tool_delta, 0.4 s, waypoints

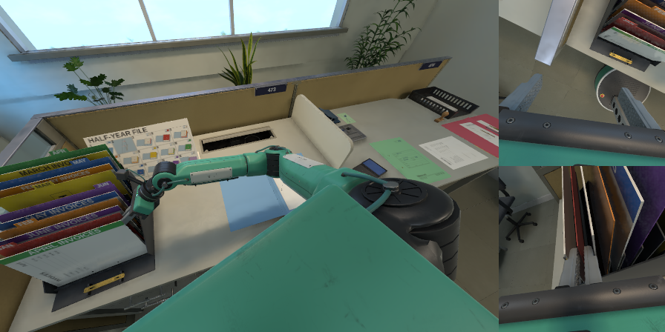R -402 524 214, -71 55 -43, -37 22 90, 8. L -682 287 -23, 0 100 0, 83 0 56, 110. Base. Head -34 50. Camera 720, 0 77 64, 100 0 0

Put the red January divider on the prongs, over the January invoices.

R501500500499500501492 L500500500500500500500 B500500500
